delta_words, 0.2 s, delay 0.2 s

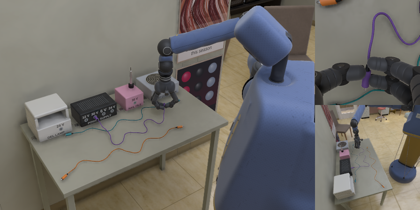R 57 1198 1734, 0 100 0, -100 0 -4, 2, tips 0 -14 157, 15 9 160, -15 13 160. Base. Camera 1257, 1 56 83, 100 -2 0

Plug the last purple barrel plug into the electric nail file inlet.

R left 98 down 10 near 2 tipaway 1 ccw 30 close 2t500514492i500488492m500488493 B500500500
